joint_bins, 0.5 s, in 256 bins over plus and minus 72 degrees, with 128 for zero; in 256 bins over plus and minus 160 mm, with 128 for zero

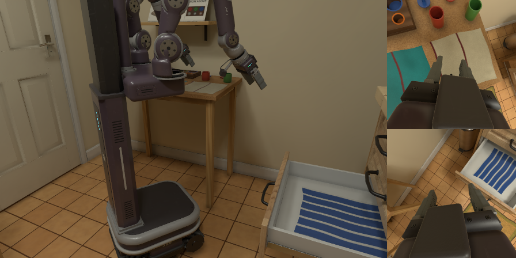R joints 23 12 16 141 -20 -27 6, 403 -296 915, 61 -9 -79, -14 -99 0, 80. L joints 25 -18 57 115 -42 -15 27, 402 306 919, 61 9 -79, 15 -99 0, 44. Torso joints 649. Base. Camera -340 -1139 1167, 43 82 -38, 88 -47 -2

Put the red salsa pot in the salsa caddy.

128 128 128 128 128 128 128 217 128 128 128 128 128 128 128 118 128 110 152 158
